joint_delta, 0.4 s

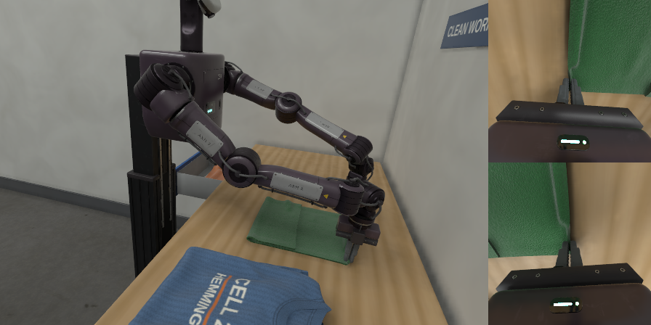R joints 48 -4 -5 37 -36 -88 -49, 634 -123 815, -5 0 -100, 100 0 -5, 4. L joints 77 -8 -135 15 -64 38 36, 630 132 815, -5 0 -100, -100 0 5, 4. Torso joints 762. Base. Camera 517 -919 1372, -26 90 -36, 95 30 7

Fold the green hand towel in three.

R458500509582471474524496 L530609710666457276476496 T498 B500500500
